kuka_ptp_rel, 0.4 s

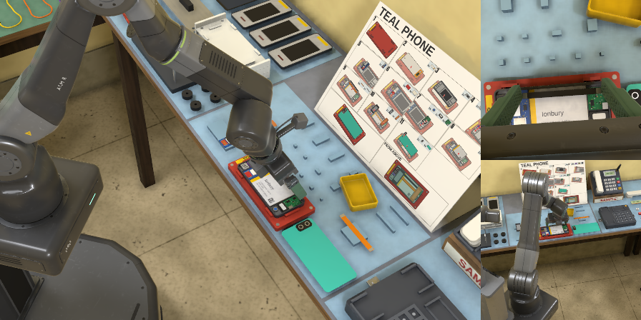R joints -20 42 91 23 27 -44, 586 165 46, 30 30 -91, 70 -71 0, 103. Torso joints 414. Base. Camera 696 -681 1087, -16 63 -76, 97 24 0

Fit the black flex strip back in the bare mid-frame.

PTP_REL {A1 -0.47, A2 -0.16, A3 0.52, A4 -0.03, A5 -0.46, A6 0.39}
GRIP(101.2)
